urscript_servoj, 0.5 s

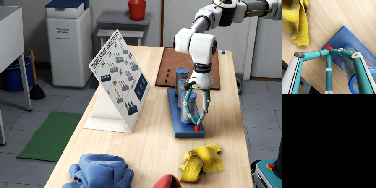R joints 101 -14 -101 42 -78 86 -39, 592 235 885, 0 0 -100, 7 -100 0, 0, tips 0 -5 200, 5 3 201, -6 4 200. Torso joints 281. Base. Camera 1021 1438 1642, -16 -88 -46, -98 18 0
servoj([1.7583, -0.2494, -1.7597, 0.7258, -1.3548, 1.4948, -0.6838])
rq_move(255)
set_thumb([0.000, -0.005, 0.200])
set_index([0.005, 0.003, 0.201])
set_middle([-0.006, 0.004, 0.200])
set_torso([0.281])
set_base([0.000, 0.000, 0.0000])

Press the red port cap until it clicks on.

servoj([1.7469, -0.2596, -1.7686, 0.7119, -1.3611, 1.4909, -0.6874])
set_thumb([0.000, 0.002, 0.198])
set_index([-0.003, -0.002, 0.197])
set_middle([0.000, 0.000, 0.197])
